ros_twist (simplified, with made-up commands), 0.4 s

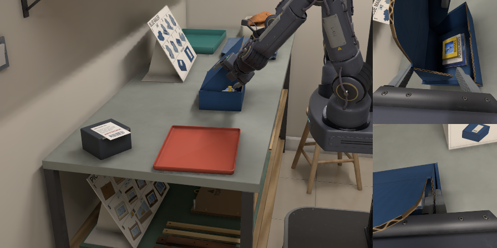R 479 -166 953, 68 2 -73, -2 -100 -4, 2. L 491 45 961, 52 -66 -54, -73 -1 -68, 90. Base. Camera 284 1783 1540, 19 -90 -40, -98 -19 -2

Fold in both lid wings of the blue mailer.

right_twist: {linear: {x: -0.001, y: -0.001, z: 0.000}, angular: {x: -0.02, y: 0.00, z: 0.01}}
right_gripper: {position: 0.042}
left_twist: {linear: {x: 0.001, y: 0.000, z: -0.001}, angular: {x: 0.00, y: -0.01, z: 0.01}}
left_gripper: {position: 0.087}
cmd_vel: {linear: {x: 0.000, y: 0.000}, angular: {z: 0.000}}
